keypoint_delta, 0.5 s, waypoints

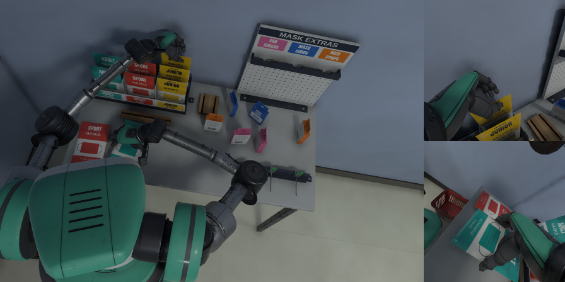R -153 1181 479, 1 100 5, -98 0 20, 96, tips 16 -12 123, 21 109 123, 4 108 124, -13 107 121, -28 102 103. L 14 1007 784, 51 86 9, -22 23 -95, 19, tips 15 -29 124, 22 -63 125, 4 -63 125, -13 -61 122, -27 -63 109. Base. Camera 2043, 12 91 40, 99 -13 0

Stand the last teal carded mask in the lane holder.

R473476488516478584525484579t499516503i500488503m500496501r500496501l500500500 L465451472498502495500500504t501500500i500499500m500498500r500496500l500496500 B500501500
